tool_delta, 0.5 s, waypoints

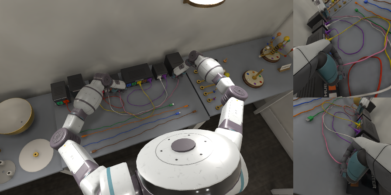R 346 1245 855, 6 100 4, -96 7 -25, 0, tips 22 49 133, 27 67 136, 9 56 79. L -127 1234 687, -8 100 -1, -91 -8 -41, 0, tips 24 -48 133, 27 -69 135, 9 -54 85. Base. Camera 1269, 6 88 47, 100 -7 0

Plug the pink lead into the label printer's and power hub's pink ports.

R488503495500500500500t503509496i502491495m500500500 L487498500500500500500t500497498i501503498m500500500 B500500500
